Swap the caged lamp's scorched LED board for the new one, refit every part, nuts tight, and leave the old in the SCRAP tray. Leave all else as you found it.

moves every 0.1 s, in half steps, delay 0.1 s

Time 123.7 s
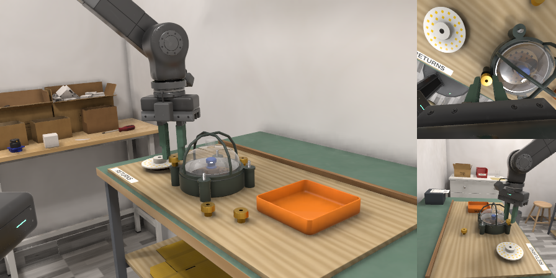C514 R479556442500600501598500481023e418428432

R498498500500390500500
R498498500500390500500
R498498500500390500500
R498498500500390500500
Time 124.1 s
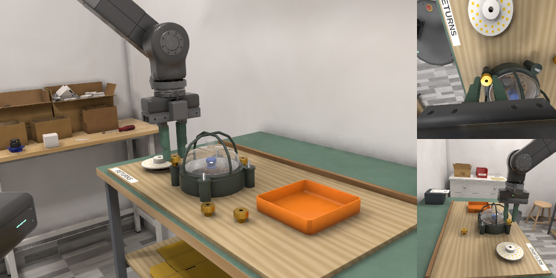C514 R479556442500600500574500568023e418428433

R498498500500390500500
R496498499500388500500
R496498499500396500510
R496498499500436500508
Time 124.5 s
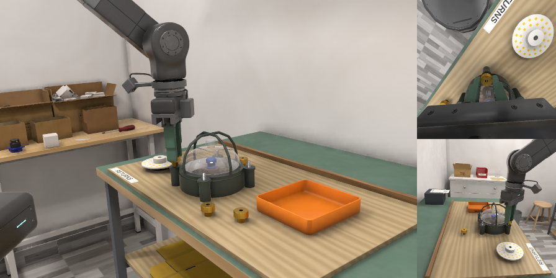C514 R479556442500600500510500600023e418428433

R496498499500478500500
hold
hold
hold
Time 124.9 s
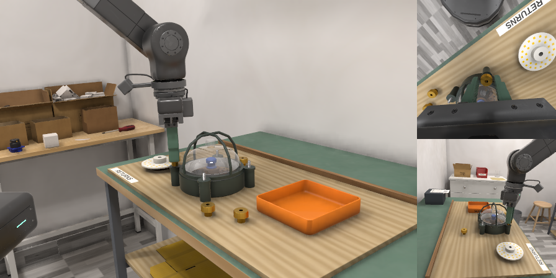C514 R478555442500600500491500600031e418428433

hold
hold
R498492500500546500500
R498484500500592500500
R500484498500608500500
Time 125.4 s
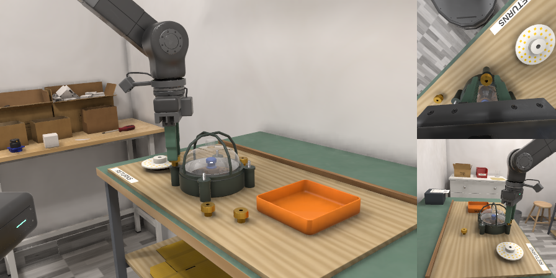C514 R478554442500600500525500597031e416427432

R500488498500610500500
R498494500500612500500
R498496500500610500500
R498498500500610500500
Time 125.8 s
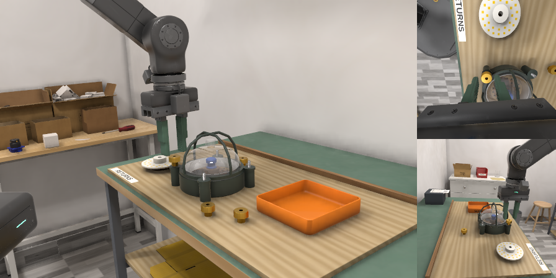C514 R478552442500600500588500547031e416427432

R498498498500610498500
R498500500500610498500
R498500500500610500500
R498500500502610500500
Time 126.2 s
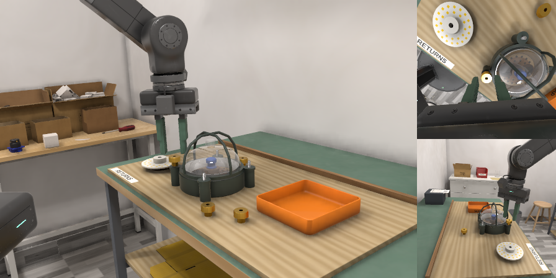C514 R478553442500600500594500466031e416427432

R498498498502610500500
R498498498500610500500
R500500500500610500500
R498502500500610500500
